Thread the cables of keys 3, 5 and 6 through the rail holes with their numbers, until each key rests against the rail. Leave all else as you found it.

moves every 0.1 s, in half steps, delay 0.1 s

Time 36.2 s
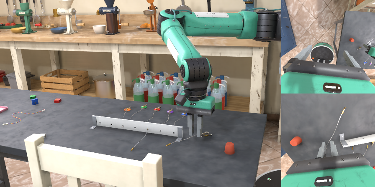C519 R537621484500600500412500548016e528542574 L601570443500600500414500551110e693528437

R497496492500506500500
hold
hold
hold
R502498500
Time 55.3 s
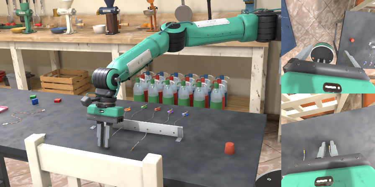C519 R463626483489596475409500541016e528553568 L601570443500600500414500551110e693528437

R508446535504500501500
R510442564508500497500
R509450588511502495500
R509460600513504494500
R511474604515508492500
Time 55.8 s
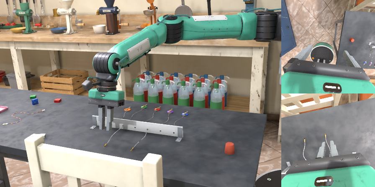C519 R464614498491598480409500541016e526546584 L601570444500600500414500551110e693528437

R513484604517512490500
R513492604517516490500
R513496604517516490500e502494549
R510514594515514490500
R508532576513512492500
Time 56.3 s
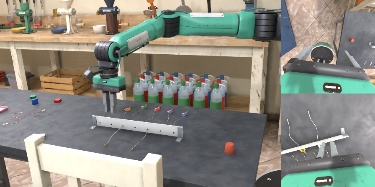C519 R466611522496600494414500551016e526545598 L601570443500600500414500551110e693528437

R506544545
R506544519
R504526502
R504508501
hold
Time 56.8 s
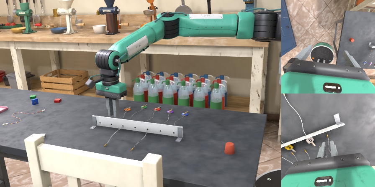C519 R467621533500600500417500555016e527548603 L601570443500600500414500551110e693528437

hold
R500506502500496500500
R500518502500492500500
R500522500500492500500
R500520500500494500500
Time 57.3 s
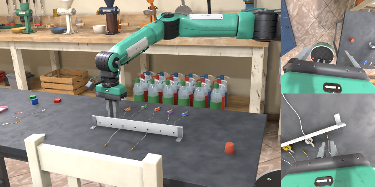C519 R467623533500600500415500553016e527548603 L601570443500600500414500551110e693528437

R502516500
R504512502
hold
hold
hold
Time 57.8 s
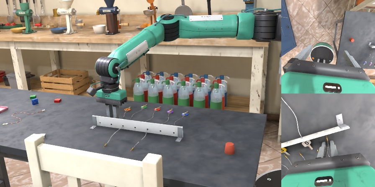C519 R467627533500600500414500551016e526550602 L601570443500600500414500551110e693528437

hold
R502498500500498500484
hold
hold
hold
R502492500
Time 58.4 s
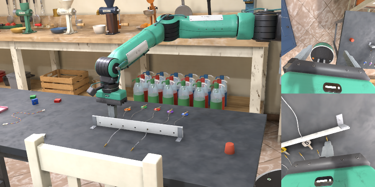C519 R467627533500600500413500550000e526550602 L601570443500600500414500551110e693528437

R502478500
R510466499500496500500
R523464495500488500500
R525480491500484502500
R521502493500486500500
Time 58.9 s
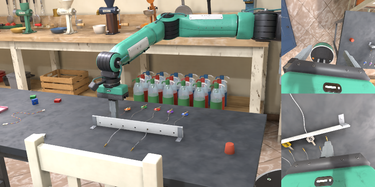C519 R469622532500600500411500545000e527548604 L601570444500600500414500551110e693528437

R512512498
R506508499
R504500501500498500500
hold
hold
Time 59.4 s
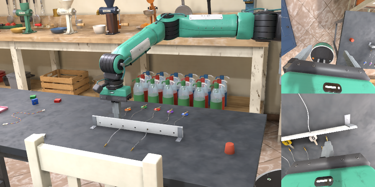C519 R471624531500600500408500540000e527549604 L601570443500600500414500551110e693528437

hold
R500496500500502500500
R497498492500508500500
R496498485500514502500
R496496483
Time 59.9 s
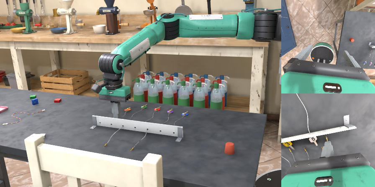C519 R470624530500600500411500545000e527549602 L601570443500600500414500551110e693528437

R498496488500504500500e497496473
R497496490e497496473
R497496492e499496478
R499496492e499500480
R501496494
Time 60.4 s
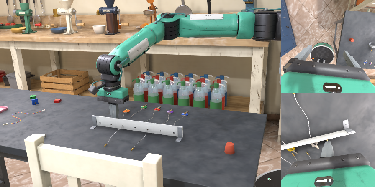C519 R469624527501600500412501547000e526548598 L601570443500600500414500551110e693528437

hold
R502498500
hold
hold
hold
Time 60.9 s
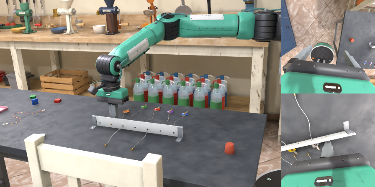C519 R469624526501600500412500547000e526548597 L601570443500600500414500551110e693528437

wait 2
R502496498
R501496494
R499496492
R497496490
R499496490
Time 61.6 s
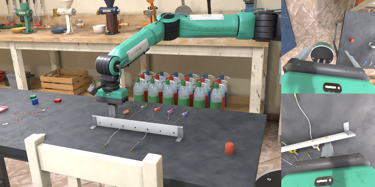C519 R468624525501600500412500547000e526548595 L601570443500600500414500551110e693528437

R499496492
hold
hold
hold
R502496500500500502516
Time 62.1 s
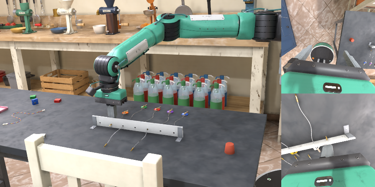C519 R467624523501600500412500547000e526548594 L601570443500600500414500551110e693528437

hold
hold
R504498501
R506482503
R507456509
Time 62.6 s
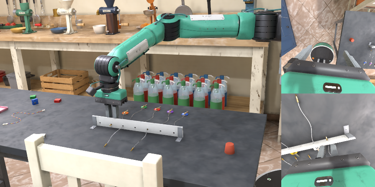C519 R467624523500600500412500547016e526548594 L601570443500600500414500551110e693528437

R505436509500498500500
R504438502500494500500
R496452485500492500500
R486472466500492500500
R484494456500494498500
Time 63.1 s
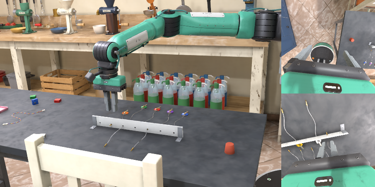C519 R466610521500600500409500542016e526544593 L601570444500600500414500551110e693528437

R485514460500496500500
R491534475
R499552492
R503556504
R507548509
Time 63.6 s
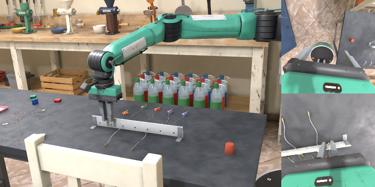C519 R464621516500600500409500541016e526549584 L601570444500600500414500551110e693528437

R507530509
R505512507
R504500502500500500500
hold
R502496500
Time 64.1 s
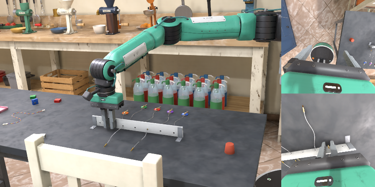C519 R464625517500600500409500541016e526550585 L601570443500600500414500551110e693528437

hold
R502496500500500500484
hold
hold
hold
